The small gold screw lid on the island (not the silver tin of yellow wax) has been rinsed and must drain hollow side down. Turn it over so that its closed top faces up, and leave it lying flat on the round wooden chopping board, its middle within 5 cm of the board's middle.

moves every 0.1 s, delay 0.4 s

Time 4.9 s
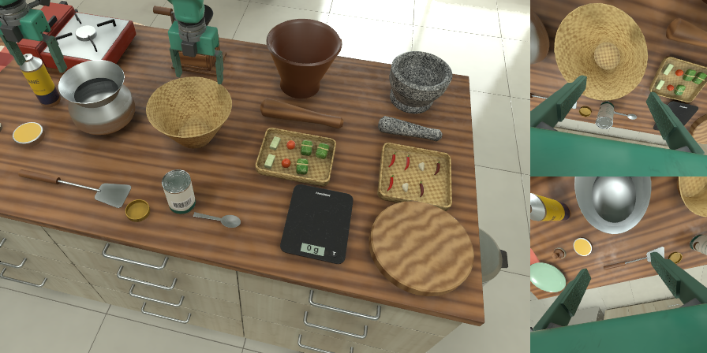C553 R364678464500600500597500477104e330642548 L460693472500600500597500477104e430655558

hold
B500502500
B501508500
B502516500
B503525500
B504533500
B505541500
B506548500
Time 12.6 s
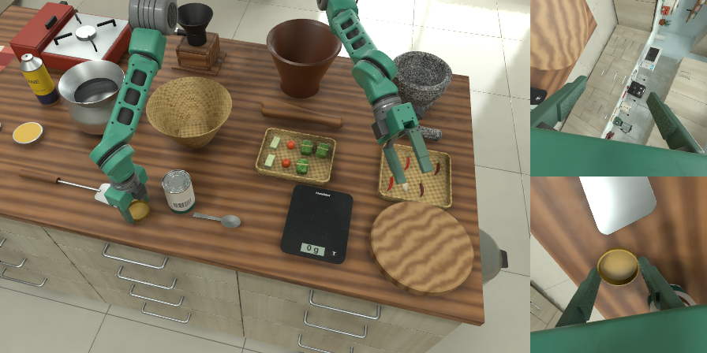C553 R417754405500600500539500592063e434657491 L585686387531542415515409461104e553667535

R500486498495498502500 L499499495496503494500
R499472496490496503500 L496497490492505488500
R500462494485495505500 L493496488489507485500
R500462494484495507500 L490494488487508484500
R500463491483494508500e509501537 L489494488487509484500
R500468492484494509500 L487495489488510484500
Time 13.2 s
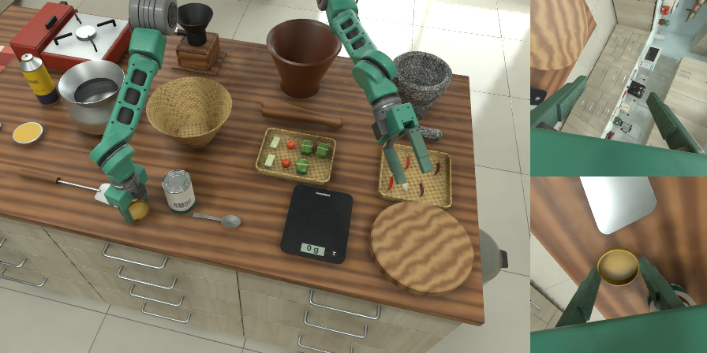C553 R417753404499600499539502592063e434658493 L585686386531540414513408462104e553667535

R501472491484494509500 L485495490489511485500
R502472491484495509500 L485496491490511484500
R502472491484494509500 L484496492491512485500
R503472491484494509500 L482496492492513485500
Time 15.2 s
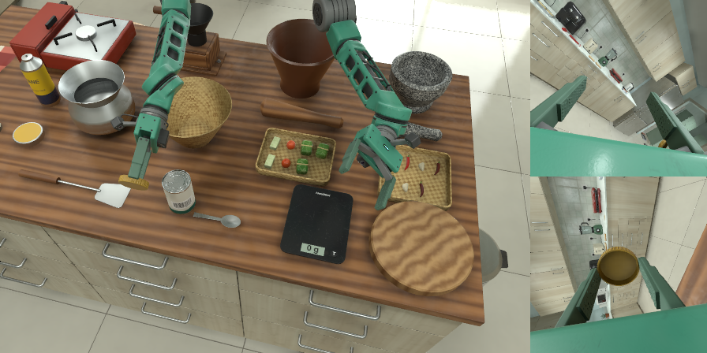C553 R432695387483529406479592532063e442666541 L553681375456490411429443541104e552674521

R534487497486483505500 L482501506493515487500
R535488498487483506500 L482500506492516488500
R536490499489482506500 L482501507492516488500
R537492501491481507500 L483501507492516489479
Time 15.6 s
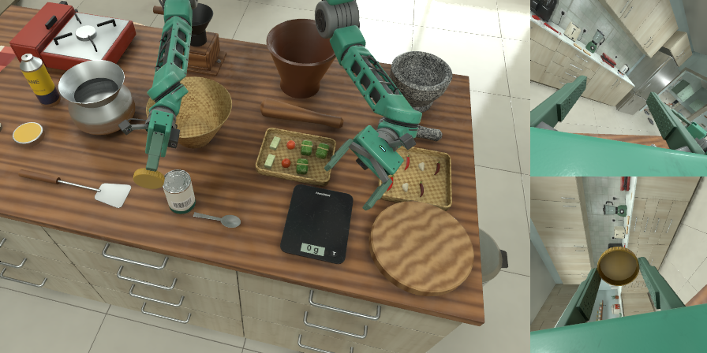C553 R443688384499506400469595506063e442672541 L546682377438495422430459558104e553675515

R537495503493480507500 L484501508491516490500
R537496504494481508500 L484501508490517491500
R536497504495481508500 L485500509489517492500
R537498505496480508500 L485500509489517493500
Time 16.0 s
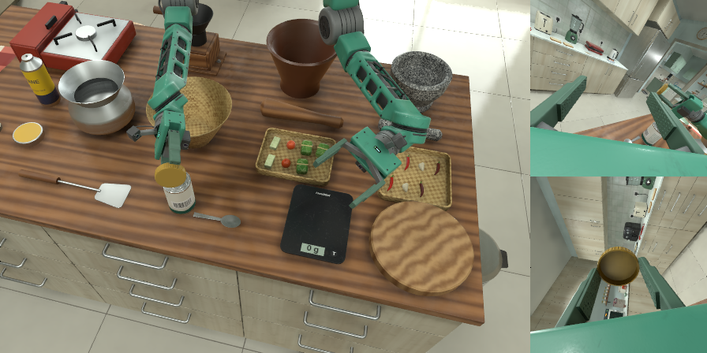C553 R457683384521490403464592482063e442675539 L539682379423499436438478575104e556676509

R536499506497480508500 L485500510489516494500
R535500508497481508500 L485500510488516495500
R534500509497480508500 L486500510487517496500
R533501510498480508500 L487500510487517497500
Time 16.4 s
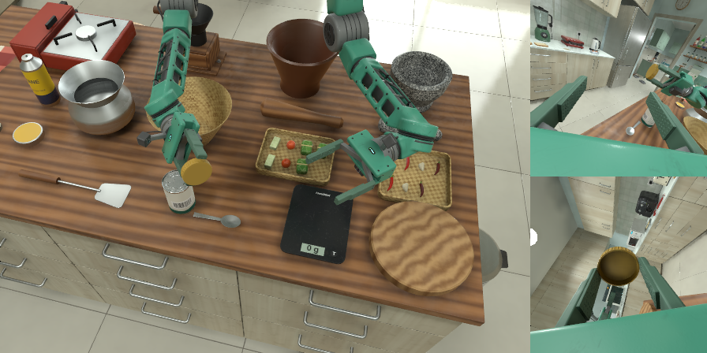C553 R471681385546485412462586465063e442674534 L533683382411503454454495589099e559676501

R531501510498480507500 L488500510487517498500
R530502511499481507500 L488500511487517499500
R528503513499481507500 L488500512487517500500
R527502513499480507500 L489499512487516501500
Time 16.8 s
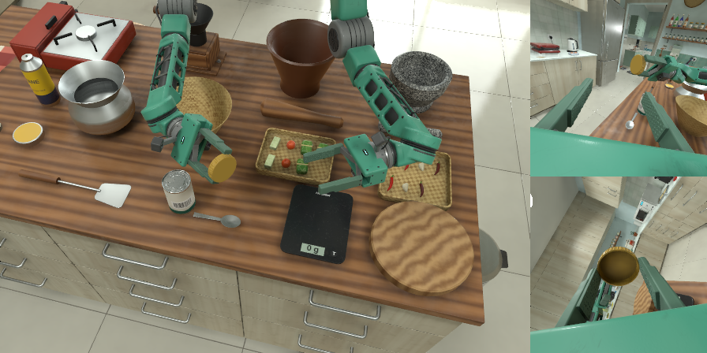C553 R484681388568488428464580452063e442674527 L527683386404504474474513596083e561675493

R524502514498480506500 L489500512487516502500
R522502514498481505500 L490500512488515502500
R518501513498483504500 L492499511489514502500
R514500512498486503500 L493500510490513503500
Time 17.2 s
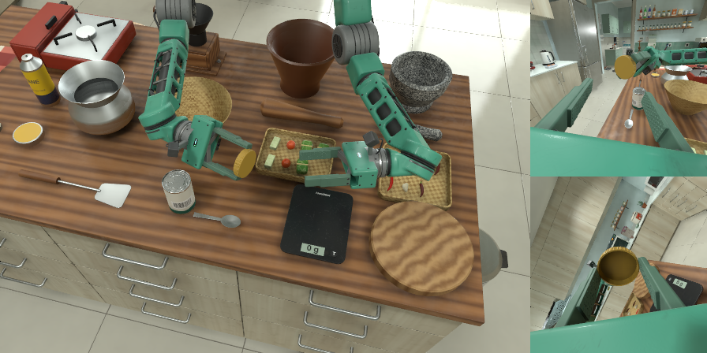C553 R496682392585494448470576442063e442672519 L523683390400503495496530595083e562674485

R508500507498491502500 L496500506493508502500
hold
R501501501
L500500501
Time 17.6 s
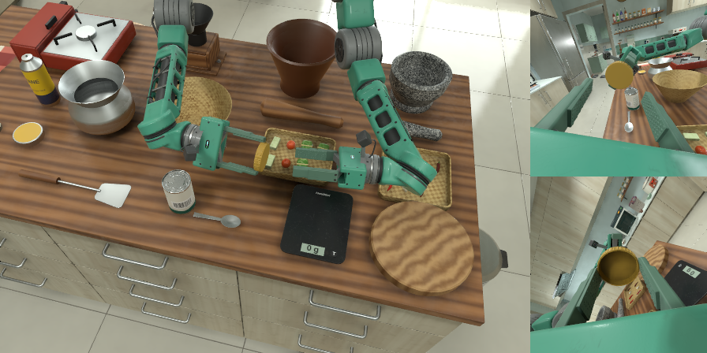C553 R505682397595499470480572434063e442670510 L519682395401501515514545588083e563672478

R500500500
L494500502
L484500504500501500500
L475500506
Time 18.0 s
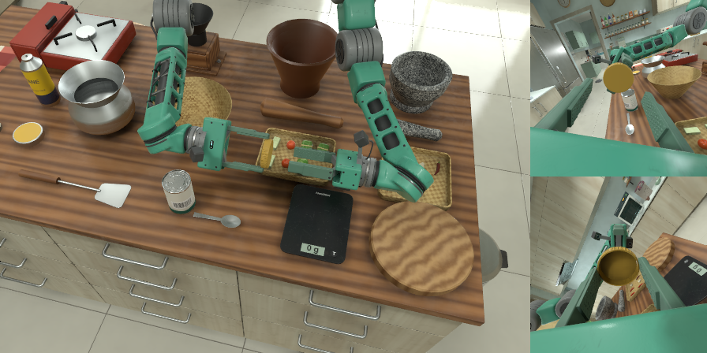C553 R507683399598500478484571431063e443670507 L518683397402500522519551584083e563671475

L473500506
L477499506
L482500505
L487500503500500501477
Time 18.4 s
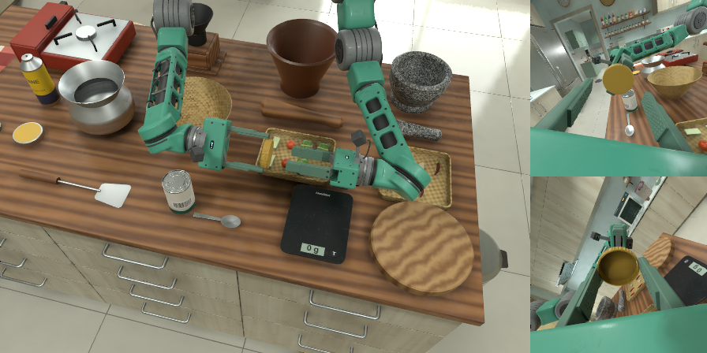C553 R507683399598500478484571431063e443670507 L516683397402500522519551584083e562671476

L492500502
L497500501
hold
hold
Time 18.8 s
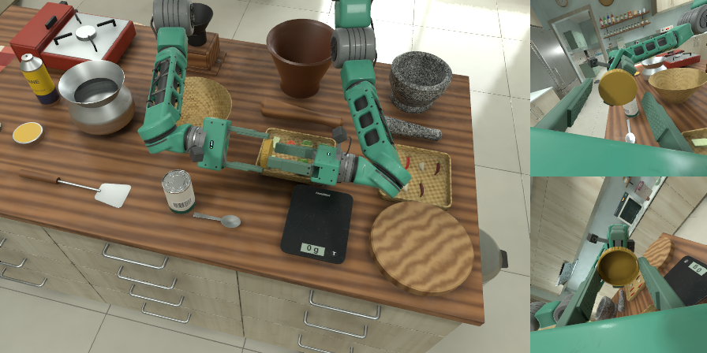C553 R507683399598500478484571431063e443670507 L506682399403500523520551584083e559672479

hold
hold
hold
hold
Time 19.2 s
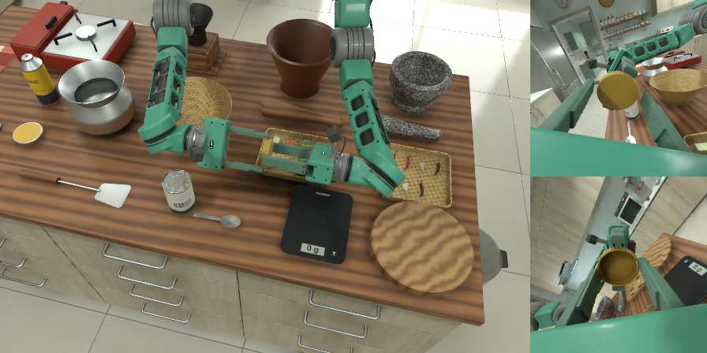C553 R507683399598500478484571431063e443670507 L504682400403500523519551584074e559672479

L500500500500500500496
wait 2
R500500500500500500540 L501500500
R501500500500500500540
R501500500500500500540 L502500500
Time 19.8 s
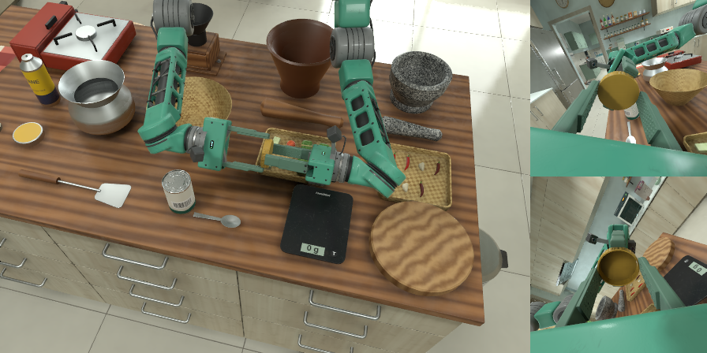C553 R507683399598500478484571431063e443670507 L504682400403500523519551584063e559672479

R501500500500501500540
R500500500500500500537 L502500499
R500500500500500500500 L505500499
L515501496500500499500
L525502494500499497500
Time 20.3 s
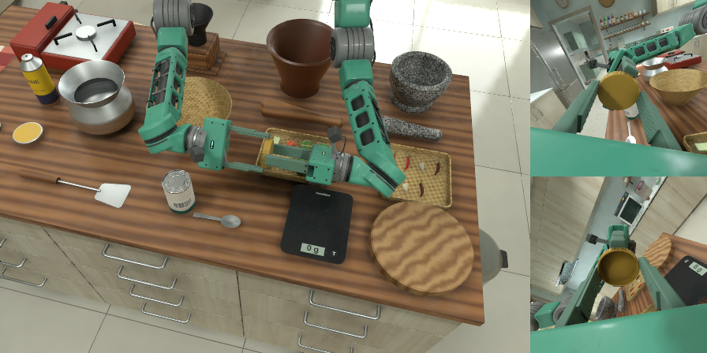C553 R507683399598500478484571431067e443670507 L505682400403500523519551584063e559672479

L534504491498498491500
L538507490496497485500
L541509489494496481500
L541510489494496480500
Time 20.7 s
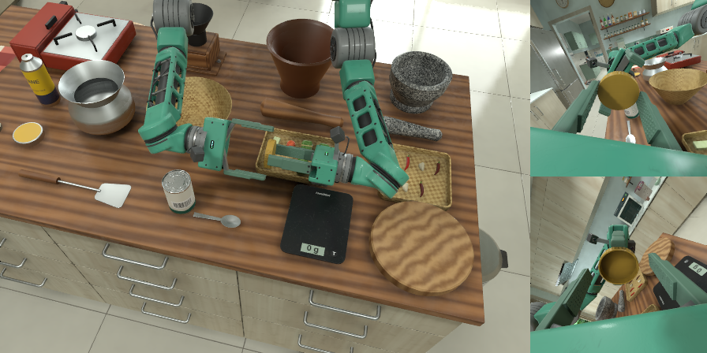C553 R507682399597500478484571431101e443670507 L507682399403500523519551584063e560672479

L541511490495496480500
L540511489495497480500
L541512489494497480500
L541512489494498480500
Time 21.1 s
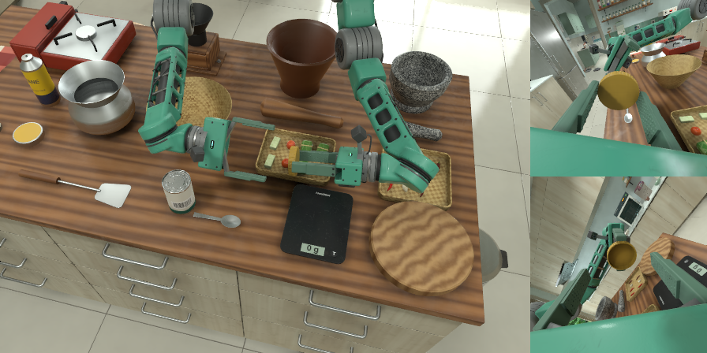C553 R507682399597500478484571431104e443670507 L521685396403517519525551582063e563670476

L542514490494498480500
L542514490494499480500
L543514490495499480500
L542514491495500480500e506493493
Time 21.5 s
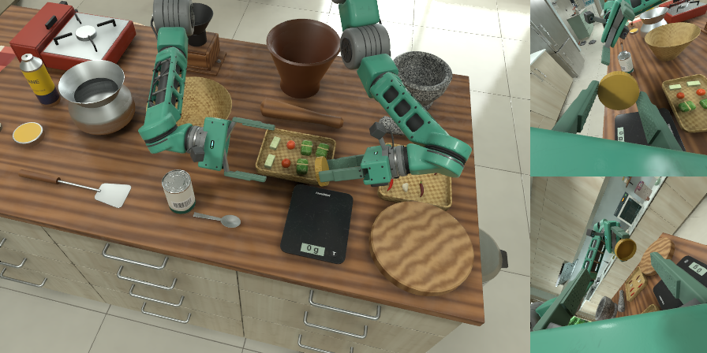C553 R507682399597500478484571431104e443670507 L537689392410542512534549580063e566668474

Re500499500 L543515491495500480500e505491494
L543516491496501480500e504493494
L544518491497500479500e504497493
L544518490497501479500e504499494
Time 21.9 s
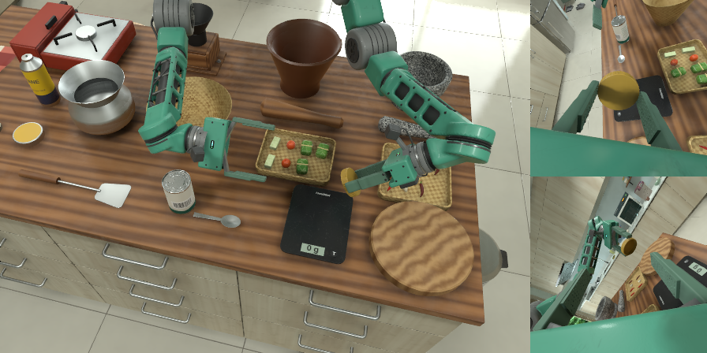C553 R507683399597500478484571431104e443670507 L553694388424565506545545578063e569666472

Re500501500 L545519490497501479500e503503494
L545521491497502479500
L545523491498501479500
L544525492498501479500
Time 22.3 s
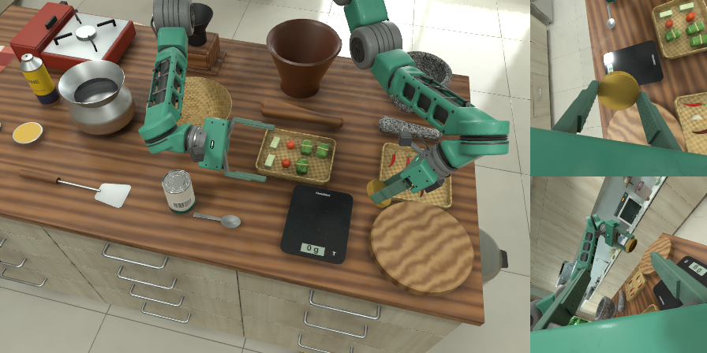C553 R507683399597500478484571431104e443670507 L570701385444583503556535575063e571664469

L543529492499501479500
L540533493499501479500
L534537494499501482500
L526538495499500487500
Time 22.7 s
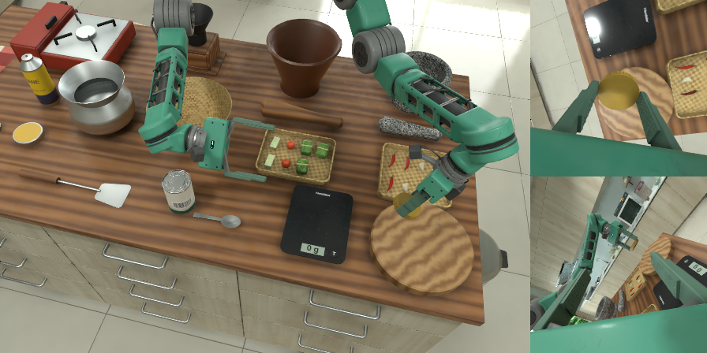C553 R507683399597500478484571431104e443670507 L587708381468595501565521573063e572665467

L516534497499500492500
L508529498
L502518499
hold
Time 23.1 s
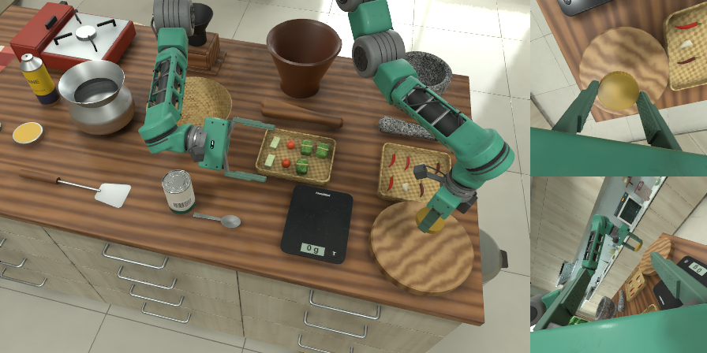C553 R507682399597500478484571431104e443670507 L603720378494600501569504572063e572667466

hold
hold
Re500494499 L500510500e501494499
L500520500500500501500
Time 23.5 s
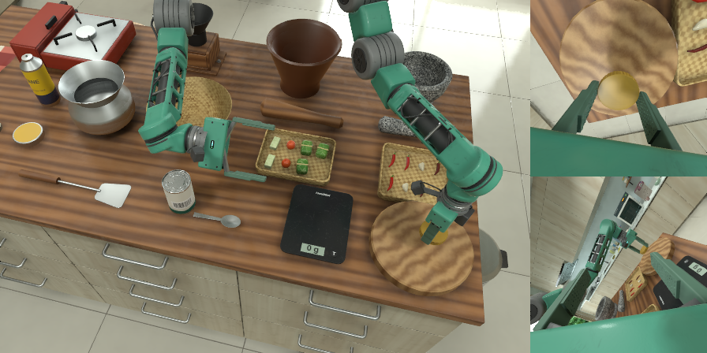C553 R507683399597500478484571431104e443670507 L607731378501600500569499572063e572668466

L499526501
L499524500500500501500
L499520500
L500516499
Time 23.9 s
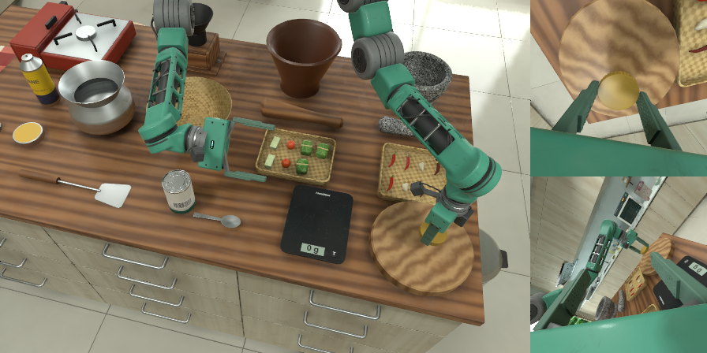C553 R507683399597500478484571431104e443670507 L607732377501600500569500572063e572668466

L500514500
L500510500
L500505500
L500502500
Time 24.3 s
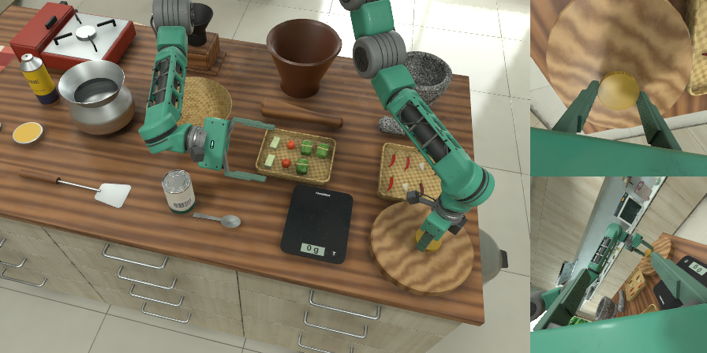C553 R507683399597500478484571431104e443669507 L607742378499600500569500572063e573666465

hold
hold
L500502501500500500516
hold
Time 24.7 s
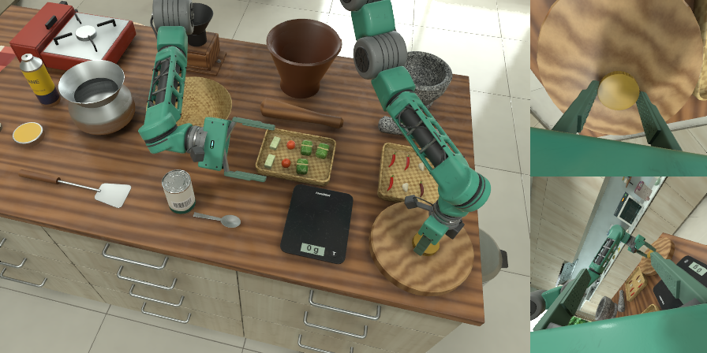C553 R507682399597500478484571431104e443669507 L607746377499600500569500572063e573666464

hold
hold
hold
hold
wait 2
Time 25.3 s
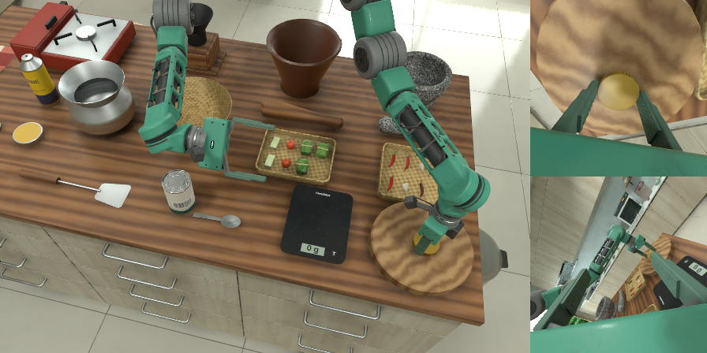C553 R507683399597500478484571431104e443669507 L607746378500600500569500572066e573666464

L499492500500500500525
L500479500
L500463499
L501452499
L500450500
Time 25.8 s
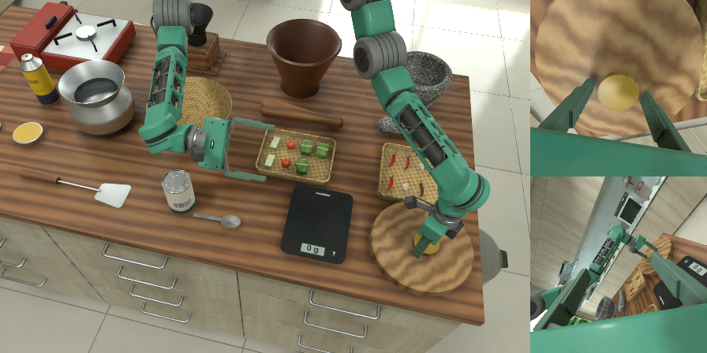C553 R507682399597500478484571431104e443669507 L607746378500600500569500572079e573666464

L500454500
L500467500
L500484500
hold
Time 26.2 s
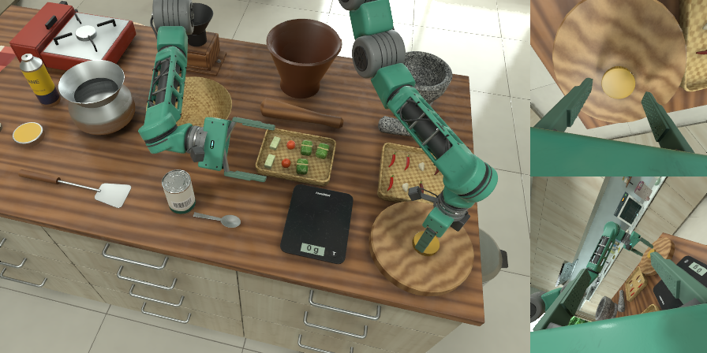C553 R507682399598500478484571431104e443669507 L607734378500600500569500572087e573667466

hold
hold
hold
hold
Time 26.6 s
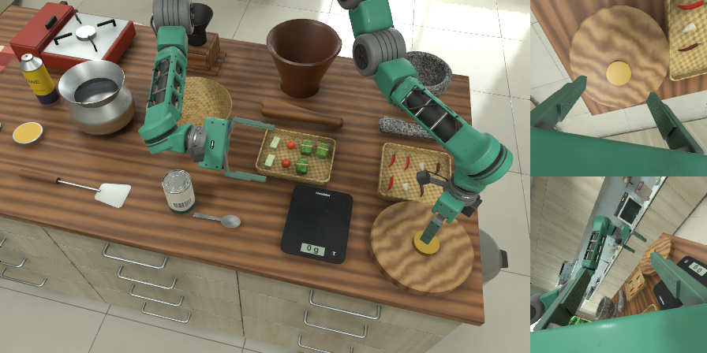C553 R507682399597500478484571431104e443669507 L607721378500600500569500572104e573665465

hold
hold
hold
hold
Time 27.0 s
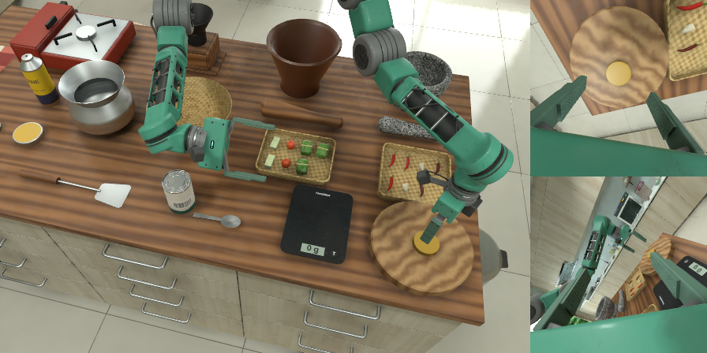C553 R507682399597500478484571431104e443669507 L607721378500600500569500572104e573665465

hold
hold
hold
hold
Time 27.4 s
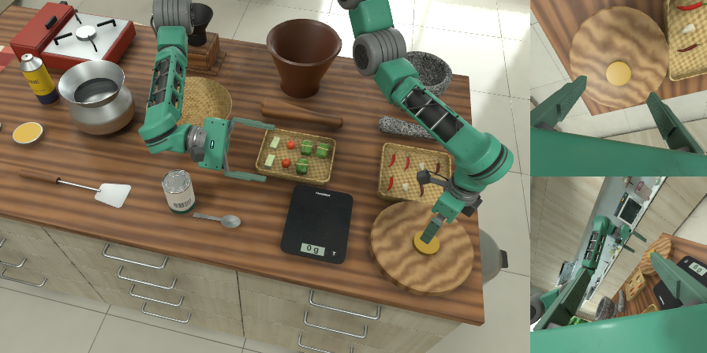C553 R507682399597500478484571431104e443669507 L607721378500600500569500572104e573665465

done
